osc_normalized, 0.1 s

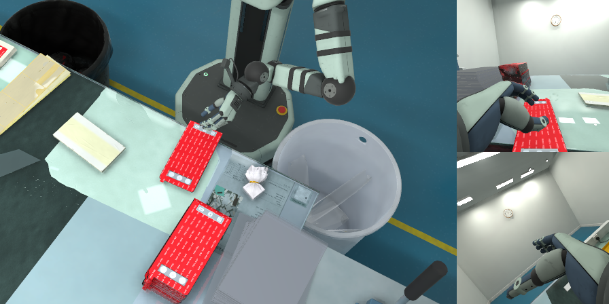R 507 -203 677, 74 67 -6, 67 -73 9, 81, tips 13 -10 103, 18 89 104, 3 90 105, -11 90 102. L 451 75 91, 52 -62 -59, -85 -45 -28, 33, tips 13 -17 105, 20 -62 105, 5 -63 105, -8 -34 56. Camera 1149 408 1389, -44 -15 -89, -46 89 7

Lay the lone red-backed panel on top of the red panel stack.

[0.000, 0.000, 0.000, 0.000, 0.000, 0.000, -1.00, 0.000, 0.000, 0.000, 0.000, 0.000, 0.000, 0.000, 0.000, 0.000, 0.000, 0.000, 0.000, -0.030, -0.003, -0.011, -0.143, 0.055, 0.119, 0.28, 0.000, 0.000, 0.000, 0.000, 0.012, 0.001, 0.000, -0.008, 0.000, 0.000, 0.000, 0.000]
